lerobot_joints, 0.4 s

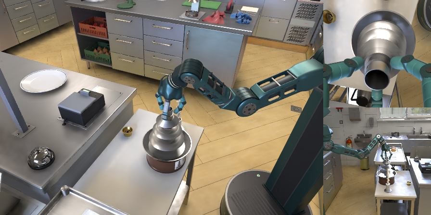R joints 9 58 74 -37 -100 -141, 639 -171 284, 4 -9 -99, -41 90 -10, 49, tips 0 -32 152, 28 16 152, -29 17 152. Torso joints 630. Base. Camera 919 497 881, -28 -73 -62, -94 34 2
{"j1.pos": 9.3, "j2.pos": 58.5, "j3.pos": 73.9, "j4.pos": -37.2, "j5.pos": -99.9, "j6.pos": -141.4, "grip.pos": 33, "thumb_x.pos": 0.0, "thumb_y.pos": -32.3, "thumb_z.pos": 151.9, "index_x.pos": 27.8, "index_y.pos": 16.1, "index_z.pos": 152.0, "middle_x.pos": -29.0, "middle_y.pos": 16.7, "middle_z.pos": 152.1, "t1.pos": 630.3, "forward.pos": 0.0, "left.pos": 0.0, "turn_left.pos": 0.0}

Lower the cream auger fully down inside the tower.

{"j1.pos": 12.8, "j2.pos": 61.7, "j3.pos": 78.4, "j4.pos": -35.6, "j5.pos": -105.1, "j6.pos": -148.3, "grip.pos": 35, "thumb_x.pos": 0.0, "thumb_y.pos": -33.1, "thumb_z.pos": 151.9, "index_x.pos": 29.8, "index_y.pos": 17.1, "index_z.pos": 152.0, "middle_x.pos": -29.8, "middle_y.pos": 17.5, "middle_z.pos": 152.0, "t1.pos": 630.3, "forward.pos": 0.3, "left.pos": 0.0, "turn_left.pos": 0.0}
